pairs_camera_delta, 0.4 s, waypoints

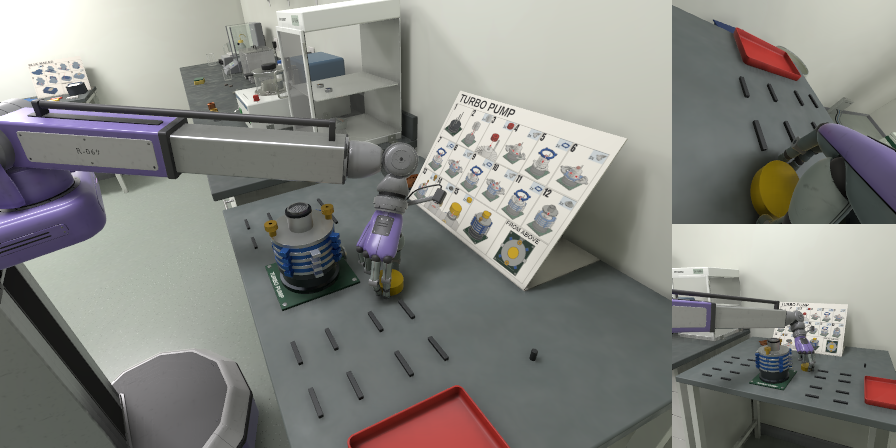R 105 110 731, 11 83 54, -45 53 -72, 58, tips 15 11 122, 24 85 123, 7 82 123, -9 31 78, -18 32 70. Base. Camera 516, -11 -84 -54

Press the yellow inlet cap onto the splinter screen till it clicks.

grip=-7 thumb thumb_x=+1 thumb_y=+9 thumb_z=-1 index index_x=+0 index_y=-7 index_z=+0 middle middle_x=+0 middle_y=-6 middle_z=-1 ring ring_x=+0 ring_y=+0 ring_z=-1 little little_x=+1 little_y=+0 little_z=+0 | base forward=+0 left=+0 turn_left=+0.0
